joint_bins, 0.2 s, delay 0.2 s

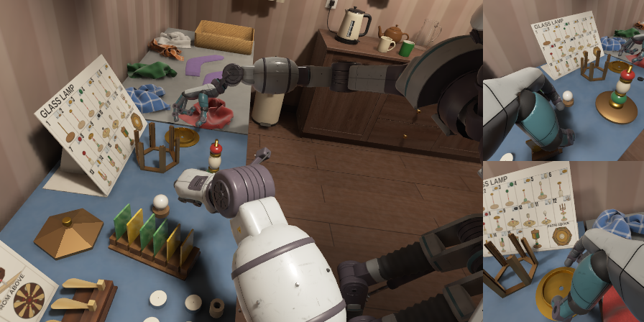R joints 57 64 -33 83 100 -38 16, 794 -472 815, 13 66 -74, 98 -19 0, 43, tips 21 15 148, 21 102 151, 9 54 93. L joints 72 45 -45 121 58 -68 47, 659 46 923, -14 -40 -90, -94 33 -1, 27, tips 22 -25 153, 22 -91 155, 9 -55 92. Torso joints 408. Base. Camera 618 588 1481, -4 -79 -61, -99 -6 14

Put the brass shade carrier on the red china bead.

129 127 128 126 128 127 126 143 129 123 128 128 135 129 128 128 128 128 128 128 128 128 128 128 59 128 128 128 128 128 128 128 128 128 128 128 128 128
